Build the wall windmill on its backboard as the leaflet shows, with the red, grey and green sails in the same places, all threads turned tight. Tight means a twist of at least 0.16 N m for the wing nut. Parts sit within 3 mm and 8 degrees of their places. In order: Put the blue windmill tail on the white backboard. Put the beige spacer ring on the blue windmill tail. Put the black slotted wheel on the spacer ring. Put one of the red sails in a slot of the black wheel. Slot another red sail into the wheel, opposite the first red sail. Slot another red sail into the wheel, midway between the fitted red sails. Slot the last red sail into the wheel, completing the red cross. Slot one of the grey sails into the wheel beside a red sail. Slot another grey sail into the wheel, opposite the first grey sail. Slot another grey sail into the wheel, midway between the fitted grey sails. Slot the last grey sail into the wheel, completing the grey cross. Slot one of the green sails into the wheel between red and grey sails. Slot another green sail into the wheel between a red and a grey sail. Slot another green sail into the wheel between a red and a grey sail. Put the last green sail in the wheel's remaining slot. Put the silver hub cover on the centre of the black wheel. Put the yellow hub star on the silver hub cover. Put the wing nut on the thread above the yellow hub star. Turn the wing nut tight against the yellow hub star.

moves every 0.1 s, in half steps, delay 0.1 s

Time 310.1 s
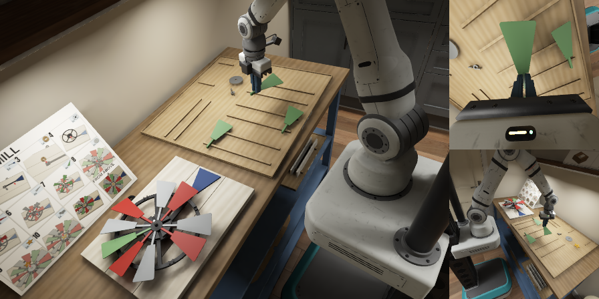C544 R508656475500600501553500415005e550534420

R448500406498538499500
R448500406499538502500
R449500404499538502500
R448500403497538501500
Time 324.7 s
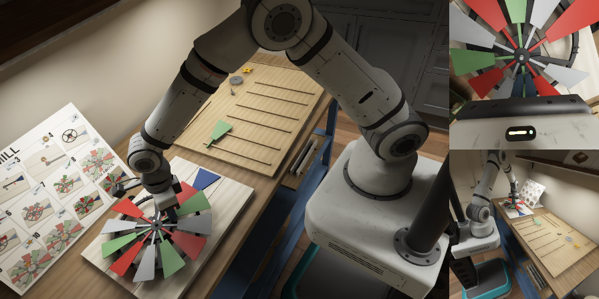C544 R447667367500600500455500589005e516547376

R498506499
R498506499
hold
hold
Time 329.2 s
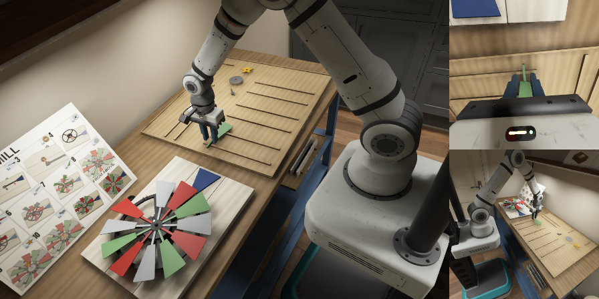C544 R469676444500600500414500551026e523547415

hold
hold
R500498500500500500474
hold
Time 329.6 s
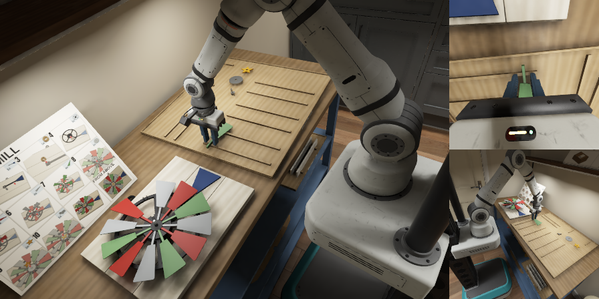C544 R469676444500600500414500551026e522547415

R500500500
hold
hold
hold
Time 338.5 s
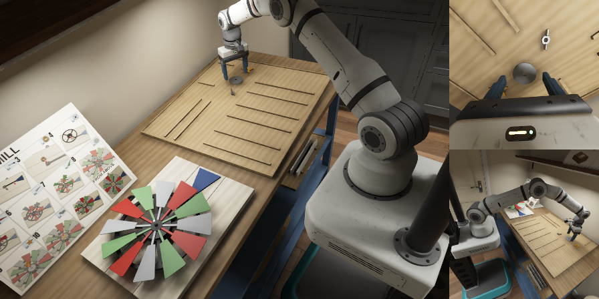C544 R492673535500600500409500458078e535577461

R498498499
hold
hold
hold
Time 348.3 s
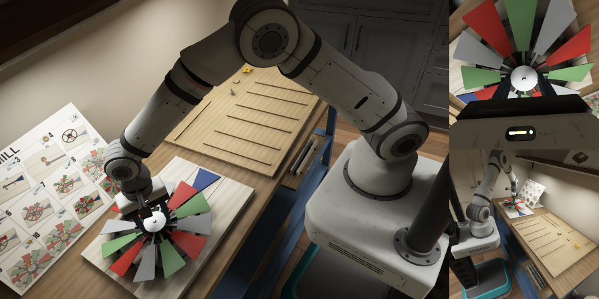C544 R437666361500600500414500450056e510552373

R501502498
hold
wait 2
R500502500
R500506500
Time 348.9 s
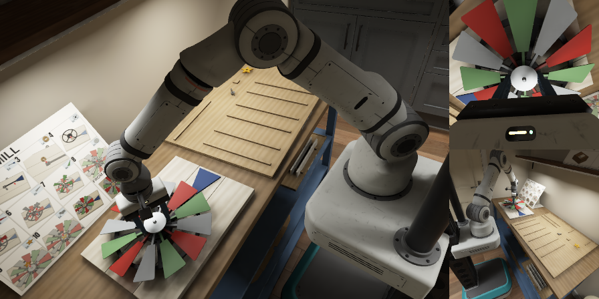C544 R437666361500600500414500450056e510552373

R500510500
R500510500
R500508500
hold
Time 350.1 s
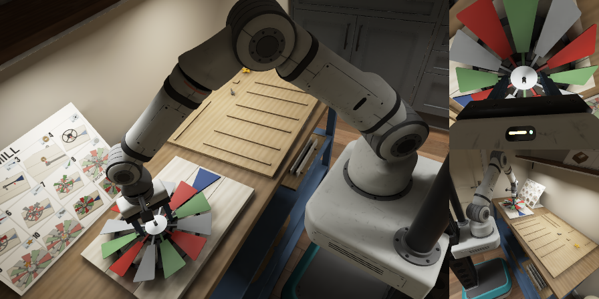C544 R437668361500600500414500449068e509553373

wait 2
R502480501
R502460505500500500497
R510446529
R521450557501498503500
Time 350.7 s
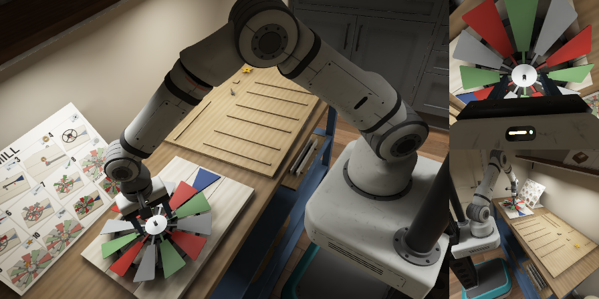C544 R437663362500600500414500449066e513549375

R528464583
R535478597500496500500
R535490602
R536496604502496501500
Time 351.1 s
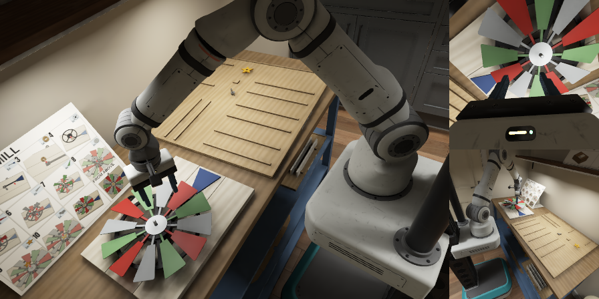C544 R444656383499600500415499447065e520543384

R536500604502496501500
R536500603502496501500
R536500603
R536498604502496501500
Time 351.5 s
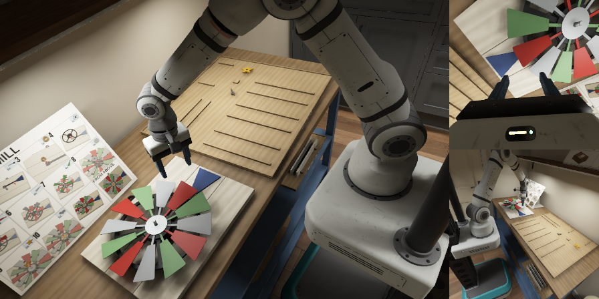C544 R452656405498600500417499445065e525540393

R537500605
R536500604503496499500
R536500603
R536500603502496501500
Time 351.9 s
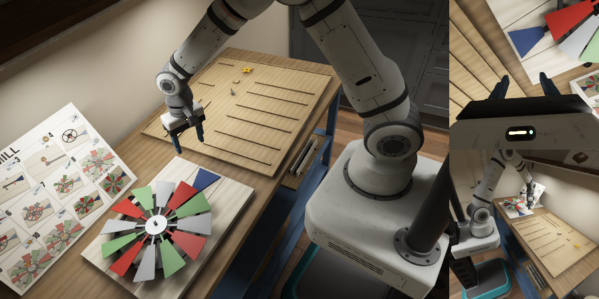C544 R460656428498600501418499442065e529539403

R538500604
R536500604502496501500
R536500604
R536500604502496501500
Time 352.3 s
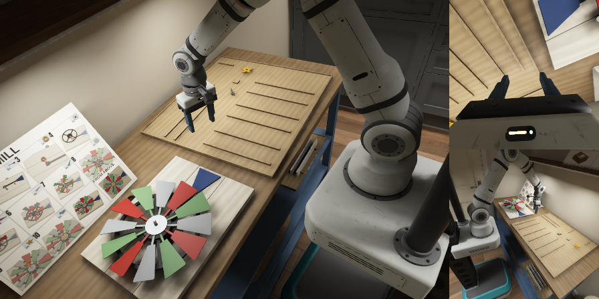C544 R468656450497600501420498440065e532540413

R536498603
R536498603503496499500
R536500603
R536500604502498501500
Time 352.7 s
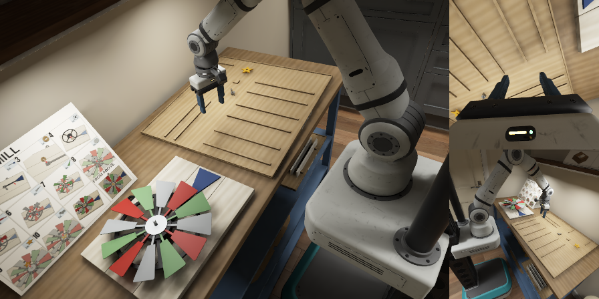C544 R475656472497600501422499438065e534543423

R537500605502496501500
R536500603502496501500
R536500603502496501500
R536498603
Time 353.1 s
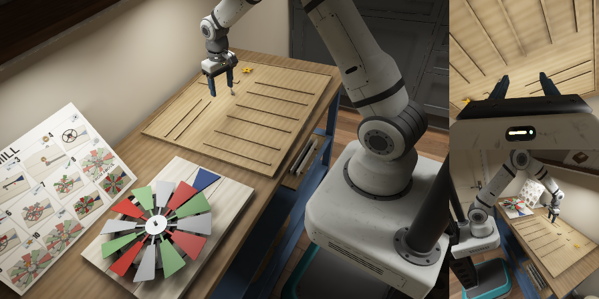C544 R483656494496600502424498436065e537548434

R536500603502496501500
R536500603
R536500603502496501500
R536500603
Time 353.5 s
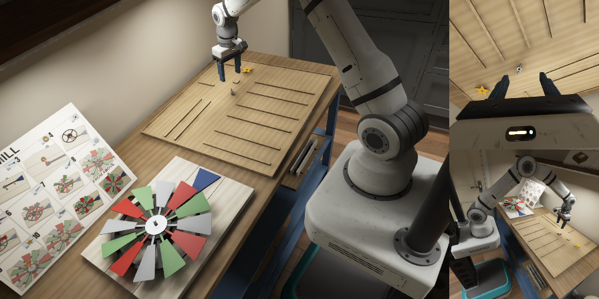C544 R491656516496600502425498434065e539556446

R536502603502496501500
R536506603
R537518601502496501500
R535530595
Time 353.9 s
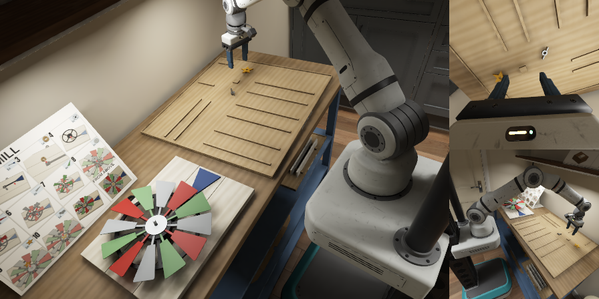C544 R499658539495600502427498432065e542569459

R529550577
R519562556503500499500
R509558531
R504544511
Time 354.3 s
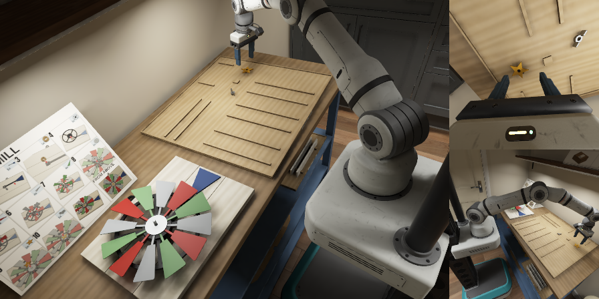C544 R503669551495600502427498431065e542584469

R502522501
hold
R500500500
hold
hold
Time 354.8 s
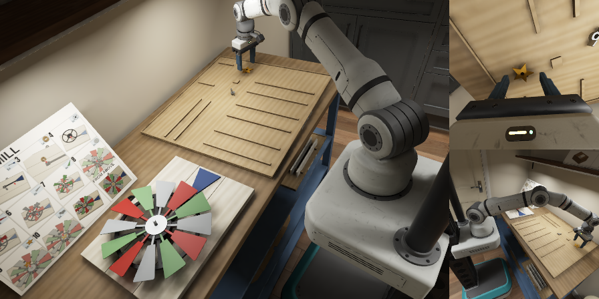C544 R503672552495600503427499431065e542585469

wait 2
R498512499496504496500
R498524499494506490500
R497530501
R498524499499502497500
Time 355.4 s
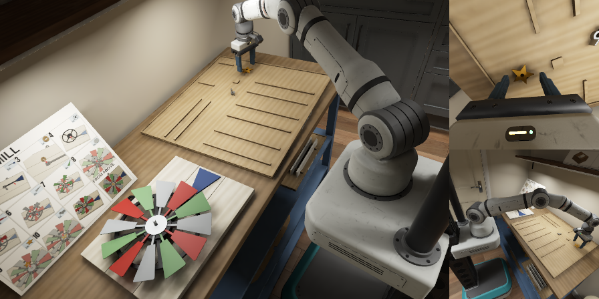C544 R503676552500600500426500433065e540591471

R501512498
R500504500
hold
R500500500500500500460
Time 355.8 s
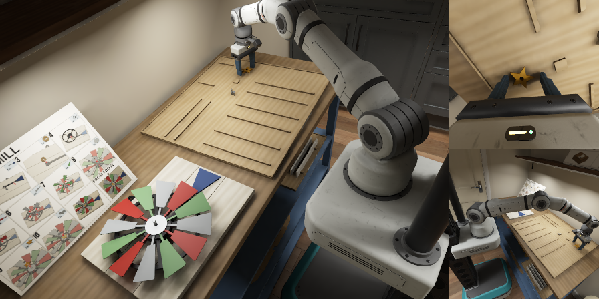C544 R503678551500600500425500434065e540592471

R500500500500500500460
R500500500500500500460
hold
R500498500500500500460
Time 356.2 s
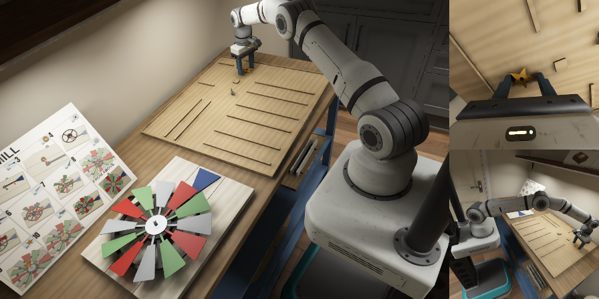C544 R503678552500600500425500434047e540592471

R500498500500500500460
R500500500500500500490
R501500498500500500490
R501500498500500500490
R500498500
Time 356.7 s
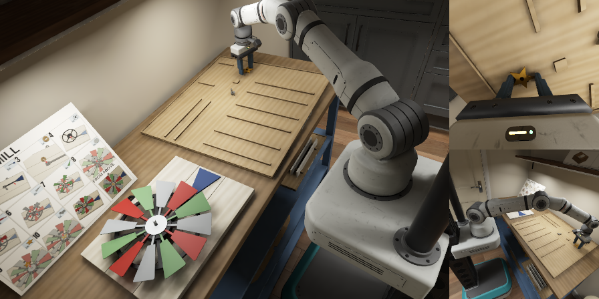C544 R503678551500600500425500434045e540592471

hold
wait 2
R500480500
R501458498
R497430487
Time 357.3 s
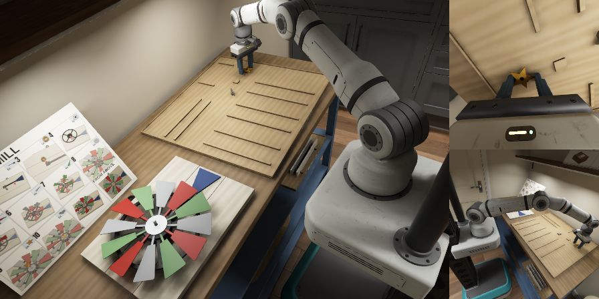C544 R503675552500600500425500434045e540590470

R492420471
R480424446
R473440420
R466460405
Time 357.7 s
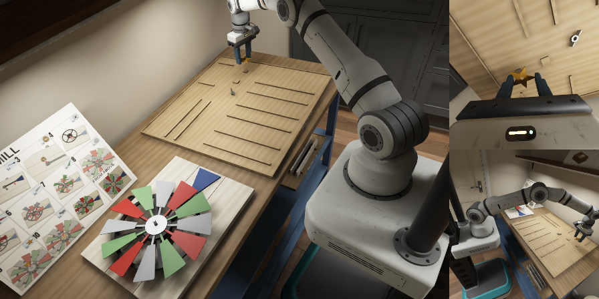C544 R500660543500600500425500434045e540573462

R465478400499502502500
R464492397
R464496396
R463498395498500499500
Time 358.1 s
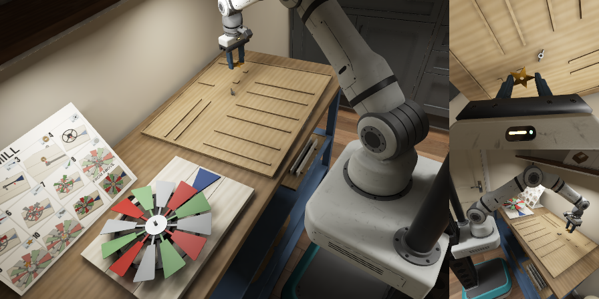C544 R491656519499600501425500434045e538558448

R462500396
R464500397
R464498397
R464498397498502499500
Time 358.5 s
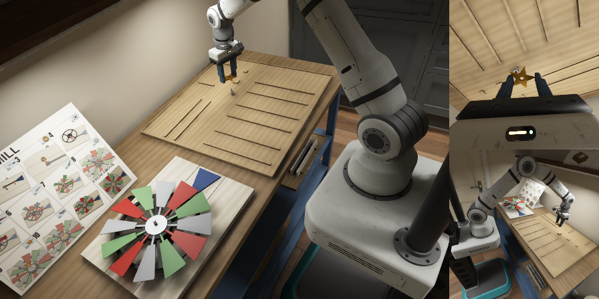C544 R483656496499600500425500434045e536550436

R464500397
R463500395
R463498395
R463498395
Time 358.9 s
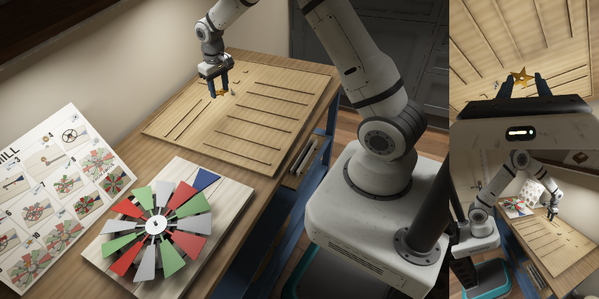C544 R476656477500600500424500435045e533544424

R464500397
R464500397
R464500396499502502500
R463500395
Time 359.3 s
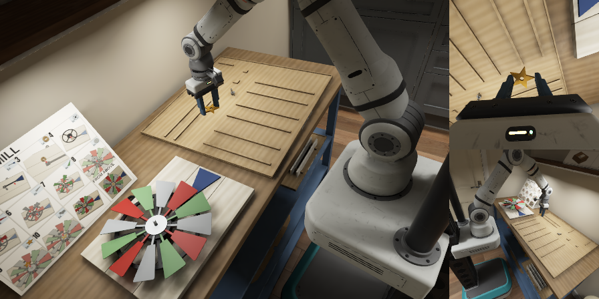C544 R468656452500600500424500435045e531541414

R463500395
R462498396498500499500
R464498396
R464500396
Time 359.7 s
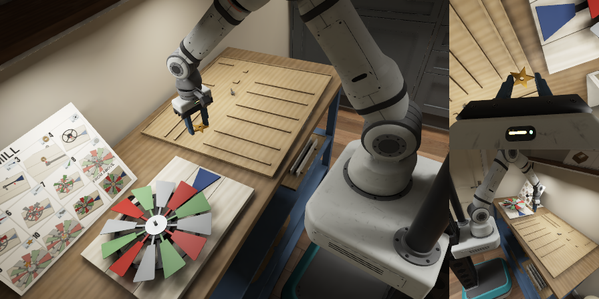C544 R460656429500600500423500436045e528540404

R464500396
R464500397
R464500397
R464500396498502499500
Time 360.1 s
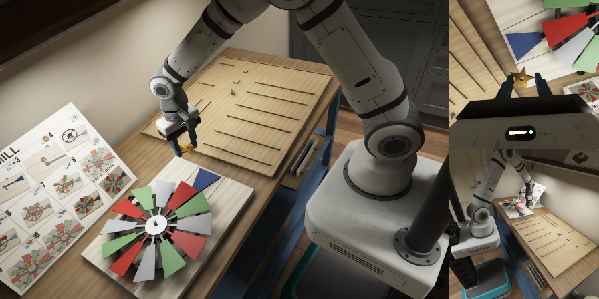C544 R452656407500600500423500436045e524541394

R463498395
R463500395
R464500396499500502500
R464500396
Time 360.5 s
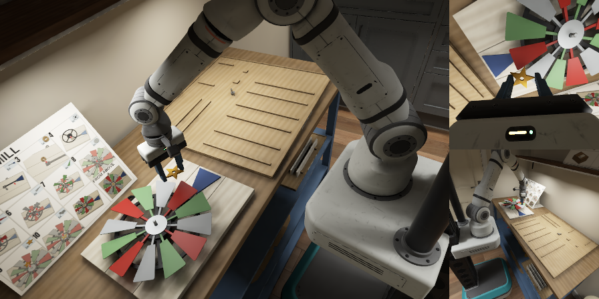C544 R444656385500600500423500436045e519543385

R465502398
R467508404
R471516414
R479522443
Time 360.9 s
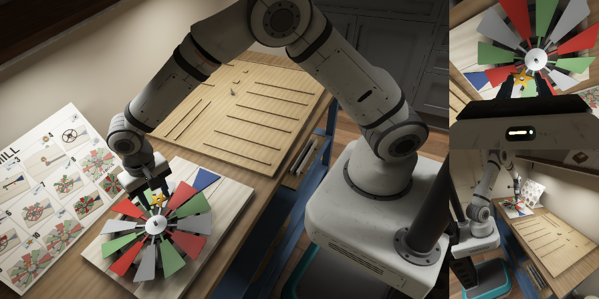C544 R438657366500600500423500437045e514548375

R489526472
R497518492
R499506497
hold
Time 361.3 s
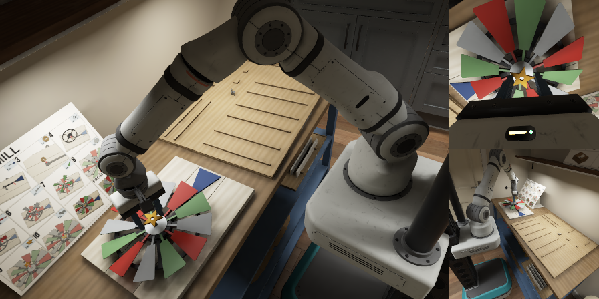C544 R435662360499600500423499437045e512551373

hold
hold
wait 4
R500502500500502500500
R502506501
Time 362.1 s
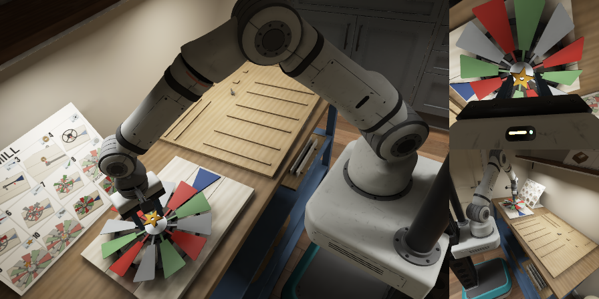C544 R435662361499600500422500437045e511551373

R502510501
R500512500
R500512500
R500512500
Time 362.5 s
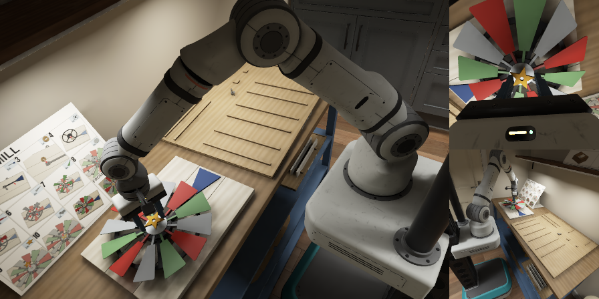C544 R435664361500600500422500437045e511552373

R502510501
R500510500
R500512500
R500510500
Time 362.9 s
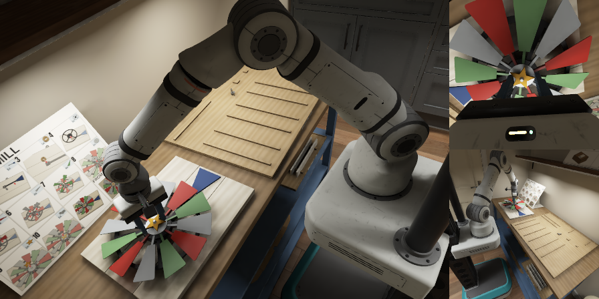C544 R436667361500600500422500437045e510553373

hold
hold
R500500500500500500513
hold
hold
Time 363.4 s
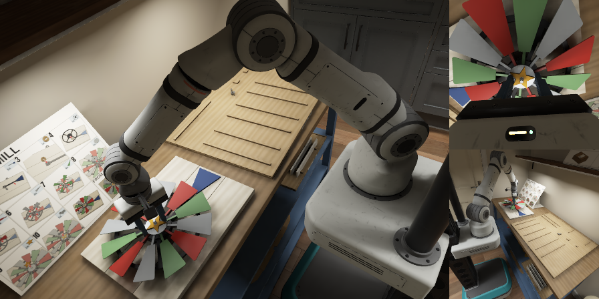C544 R435667361499600500422500437057e509553373

hold
hold
hold
R500480500
R504460506500498500500
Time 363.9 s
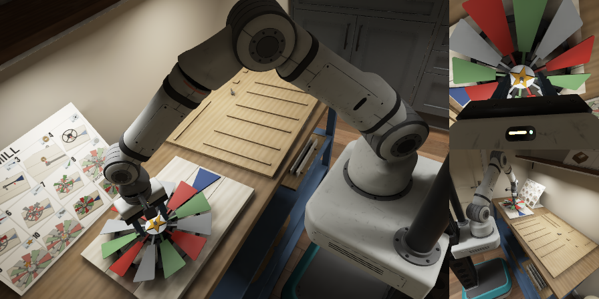C544 R435666361500600500422500437058e510553373

R513450533500490500497
R523454567500482500500
R530468593500476500500
R536482604500476500500
